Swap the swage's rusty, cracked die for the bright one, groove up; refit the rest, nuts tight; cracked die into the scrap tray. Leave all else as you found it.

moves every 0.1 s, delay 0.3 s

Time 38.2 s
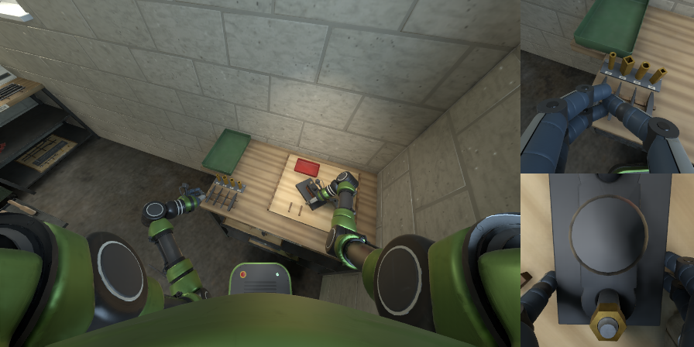C558 R577732354486597521583500556104t500441645i512563646m488561647e566649277 L425685342507567574600500491000t500503644i512496646m488496646e452654231 E500558

R488499508500469500500
R490499508500470500500
R493499507500473501500
R495499506500475501500
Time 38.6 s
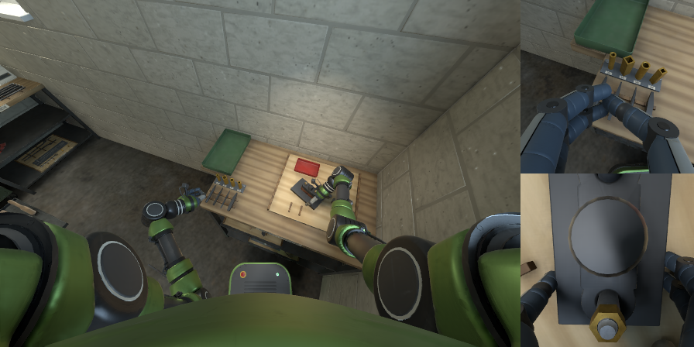C558 R574732356481597516564500577104t500441645i512563646m488561647e567646285 L425685342507567574600500491000t500503644i512496646m488496646e452654231 E500558

R497499505501479500500
R498499504500482500500
R498499502500486500500
hold
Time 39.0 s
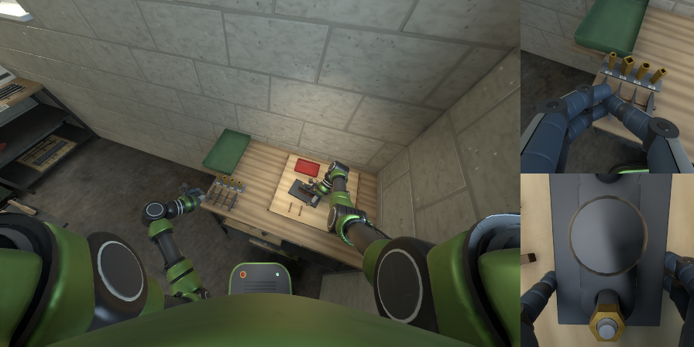C558 R572732358477597511544500590104t500441645i512563646m488561647e568641293 L425685342507567574600500491000t500503644i512496646m488496646e452654231 E500558

hold
hold
hold
Rt500517501i500483502m500486502
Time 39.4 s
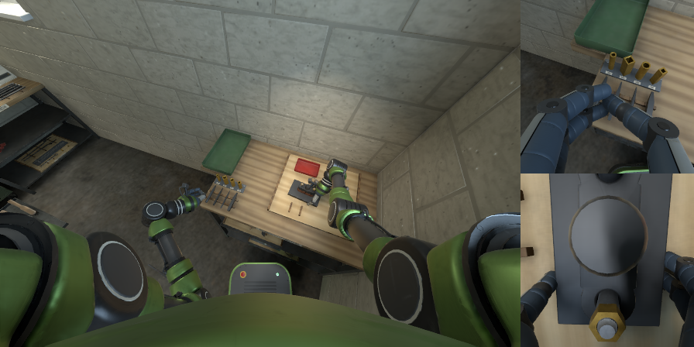C558 R572732359476597509536500593104t500441645i512563646m488561647e569639297 L425685341507567574600500491000t500503644i512496646m488496646e453654231 E500558

Rt500499500i500500501m500500501
Rt500499500i500501500m500501500
Rt500498500i500502500m500502500
Rt500497500i500502500m500503500
Rt500490500i500506500m500507500
Rt500490500i500507500m500507500
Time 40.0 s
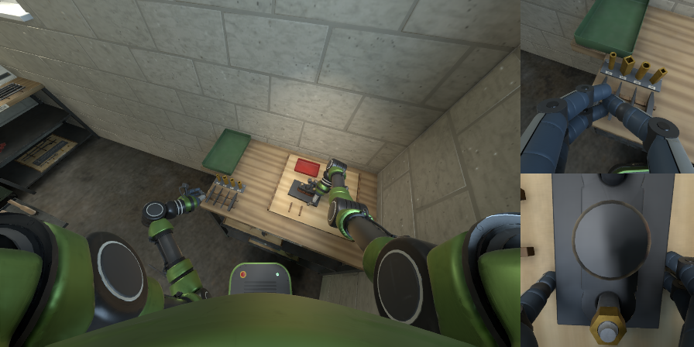C558 R572732359476597509534500594109t500439645i512566646m488563647e569638297 L425685341507567574600500491000t500503644i512496646m488496646e453654231 E500558

Rt500494500i500503501m500503500
Ri500498501
hold
hold
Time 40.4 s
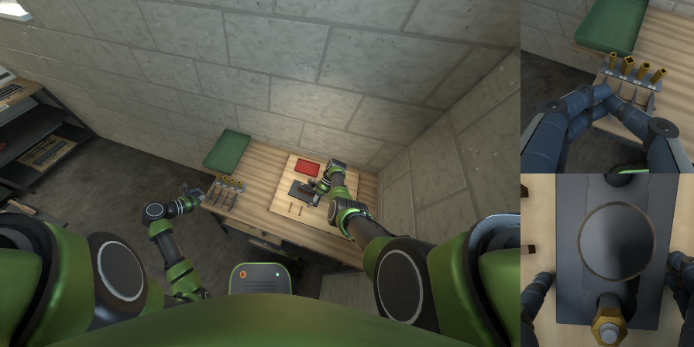C558 R572732359475597508531500595124t500430645i512572646m488570647e569638298 L425685341507567574600500491000t500503644i512496646m488496646e453654231 E500558

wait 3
R502494498502500500500
R505485497504501499500
R511477494509503497500
R518473490514504495500
R525473487518505494500
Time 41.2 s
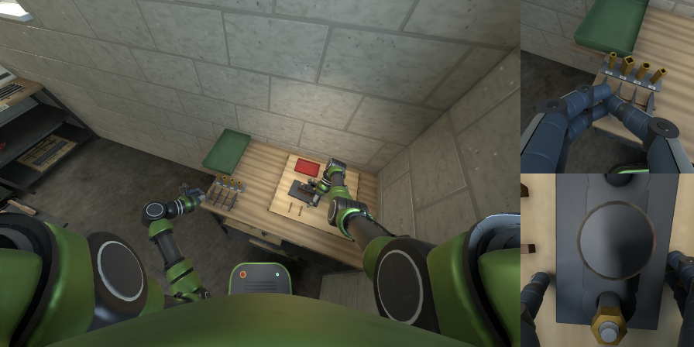C558 R572731359475597508531500595125t500428645i512570647m488570647e569638298 L425685341507567574600500491000t500503644i512496646m488496646e453654231 E500558

R528473486521506493500
R528476487520506494500
R523480489518505494500
R517485492513503496500
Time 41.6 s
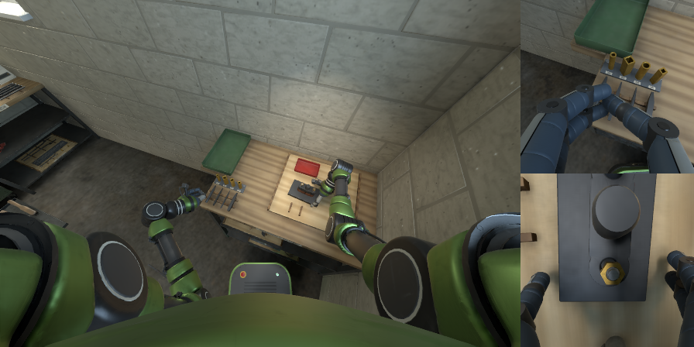C558 R577724358480596521534487593125t500428645i512570647m488570647e566646283 L425685341507567574600500491000t500503644i512496646m488496646e453654231 E500558

hold
hold
hold
hold
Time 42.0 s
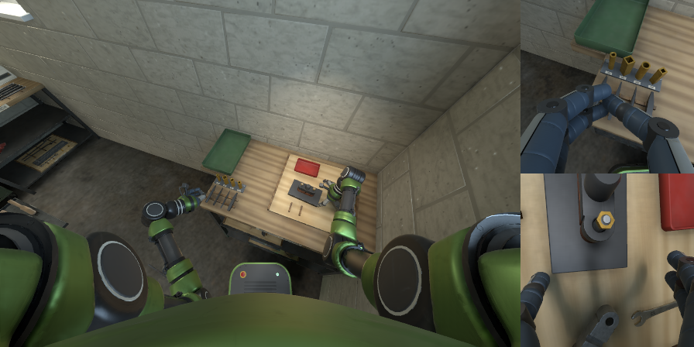C558 R585717355487591540538467587125t500428645i512570647m488570647e563652270 L425685342507567574600500491000t500503644i512496646m488496646e453654231 E500558

hold
Rm500501500
Rt500498501i500502500m500502500
Rt500497500i500503500m500503500
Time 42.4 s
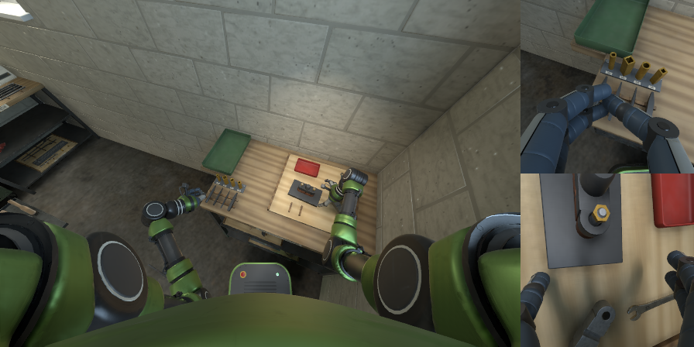C558 R586717355488590543538464585125t500428645i512570647m488570647e563652268 L425685342507567574600500491000t500503644i512496646m488496646e453654231 E500558

Rt500497500i500503500m500503500
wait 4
R507493508500507500500t500505500i500496500m500495500 L502490502
R516486518499515500500t500512500i500488500m500488500 L505479505500501500500
R527475531499525501500t500512500m500488500 L509463510
R535468538497531502500t500511500i500490500m500489500 L513452514500502500500
